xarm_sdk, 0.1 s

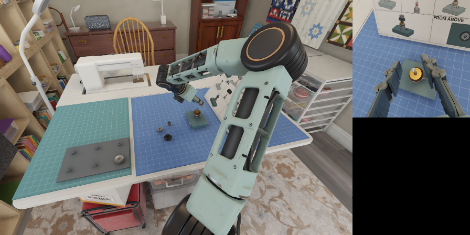R 453 -399 138, 7 -69 -72, -99 -11 1, 42. Base. Camera -13 85 615, 60 -45 -66, -60 -80 0
arm.set_servo_cartesian([452.9, -398.5, 138.3, 179.6, -43.9, -83.3])
arm.set_gripper_position(260)
base.move(0.0, 0.0, 0.0)

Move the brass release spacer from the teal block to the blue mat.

arm.set_servo_cartesian([452.8, -398.4, 134.8, 179.5, -43.9, -83.3])
base.move(0.0, -0.1, 0.0)
